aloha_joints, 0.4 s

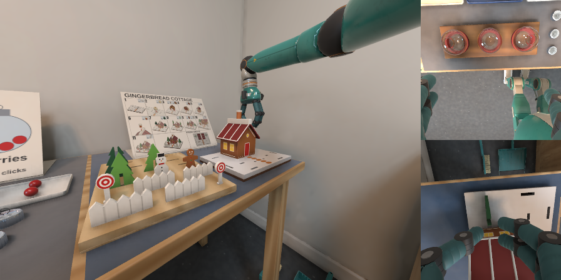R joints 113 84 -82 57 -79 97 -5, 564 -529 130, -8 -1 -100, -99 -5 8, 17, tips 0 -17 145, 12 16 147, -12 16 146. L joints 127 104 -57 120 -55 113 -35, 355 323 296, 0 0 -100, 0 -100 0, 126, tips 0 75 145, 12 -74 147, -12 -74 147. Torso joints 351. Base. Head -34 10. Camera 168 -52 168, 81 -55 -18, -56 -83 0
[2.220, 1.809, -0.992, 2.090, -0.956, 1.977, -0.611, 1.00, 0.000, 0.075, 0.145, 0.012, -0.074, 0.147, -0.012, -0.074, 0.147, 1.970, 1.468, -1.428, 0.986, -1.381, 1.691, -0.086, 0.13, 0.000, -0.017, 0.145, 0.012, 0.016, 0.147, -0.012, 0.016, 0.146, 0.351, 0.000, 0.000, 0.000, -0.598, 0.177]

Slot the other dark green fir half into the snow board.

[2.220, 1.808, -0.992, 2.090, -0.957, 1.977, -0.611, 1.00, 0.000, 0.075, 0.145, 0.012, -0.074, 0.147, -0.012, -0.074, 0.147, 2.109, 1.449, -1.390, 0.982, -1.419, 1.852, -0.034, 0.13, 0.000, -0.017, 0.146, 0.012, 0.016, 0.147, -0.012, 0.016, 0.146, 0.351, 0.000, 0.000, 0.000, -0.600, 0.179]
